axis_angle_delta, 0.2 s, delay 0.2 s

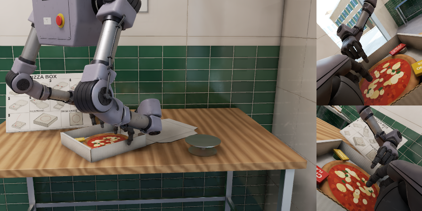R 148 -91 58, 4 33 -94, 12 94 33, 47, tips 15 5 124, 24 90 126, 5 44 75, -11 40 66, -27 38 60. L 175 104 59, -4 -33 -94, 12 93 -34, 48, tips 15 -4 125, 24 -90 126, 5 -43 74, -11 -40 66, -27 -38 59. Base. Camera -685 -1024 506, 73 64 -24, 66 -75 0

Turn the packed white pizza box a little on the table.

right position: -0.1 -1.7 3.2; rotation: 0.77 0.07 -0.63 0.9; gripper: 2.6; thumb: 0.1 2.0 0.0; index: 0.0 0.0 0.0; middle: 0.0 -0.1 0.0; ring: 0.0 0.0 0.1; little: 0.0 0.0 0.0
left position: 0.3 1.6 3.1; rotation: -0.97 0.20 0.13 0.6; gripper: 2.7; thumb: 0.2 -2.0 0.0; index: 0.0 0.0 0.0; middle: 0.0 0.0 0.0; ring: 0.0 0.1 0.0; little: 0.0 0.0 0.0
base: 0.0 0.0 0.0
